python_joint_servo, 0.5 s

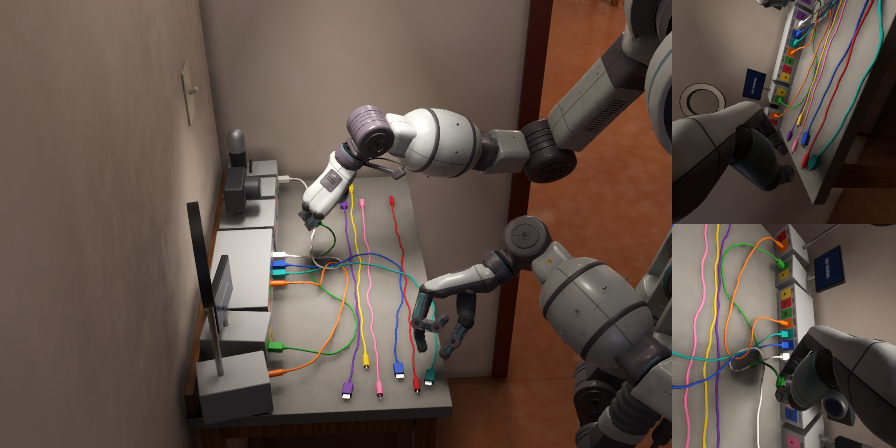R joints 31 18 -28 101 18 -75 -39, 702 -116 101, 35 -40 -85, 52 83 -18, 3, tips 19 42 153, 24 74 155, 9 56 78. L joints -4 26 -36 132 -43 -88 23, 406 213 77, 16 62 -77, -99 8 -14, 9, tips 21 -37 153, 23 -79 155, 9 -55 93. Torso joints 563. Base. Camera 327 1274 1084, 19 -80 -57, -98 -21 -4
right.servo_j([0.544, 0.318, -0.491, 1.766, 0.319, -1.311, -0.680])
right.gripper.move(0.003)
right.move_thumb(0.019, 0.042, 0.153)
right.move_index(0.024, 0.074, 0.155)
right.move_middle(0.009, 0.056, 0.078)
left.servo_j([-0.074, 0.456, -0.623, 2.298, -0.744, -1.528, 0.393])
left.gripper.move(0.009)
left.move_thumb(0.021, -0.037, 0.153)
left.move_index(0.023, -0.079, 0.155)
left.move_middle(0.009, -0.055, 0.093)
torso.move(0.563)
base.move(0.000, 0.000, 0.000)

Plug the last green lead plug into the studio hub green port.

right.servo_j([0.538, 0.339, -0.582, 1.772, 0.507, -1.125, -0.928])
right.gripper.move(0.000)
right.move_thumb(0.023, 0.058, 0.148)
right.move_index(0.026, 0.059, 0.151)
left.move_thumb(0.021, -0.038, 0.153)
